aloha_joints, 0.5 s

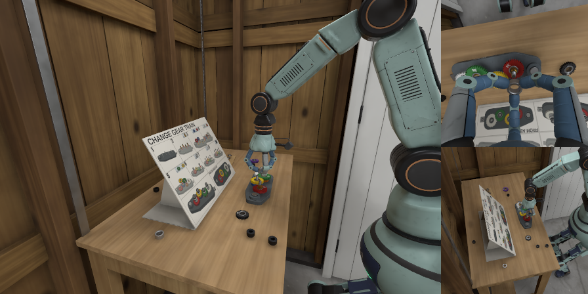R joints 13 5 117 4 47 -66, 371 -83 93, 0 1 -100, 63 78 1, 20, tips 0 -18 131, 16 8 131, -15 9 131. Torso joints 155. Base. Camera 274 620 404, 33 -90 -29, -94 -34 -2
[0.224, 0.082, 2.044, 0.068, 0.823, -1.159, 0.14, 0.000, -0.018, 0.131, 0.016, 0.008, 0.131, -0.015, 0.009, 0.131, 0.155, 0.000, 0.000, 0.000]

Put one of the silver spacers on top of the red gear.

[0.222, 0.132, 2.056, 0.070, 0.762, -1.161, 0.03, 0.000, -0.013, 0.128, 0.009, 0.004, 0.127, -0.008, 0.005, 0.126, 0.155, 0.000, 0.000, 0.000]
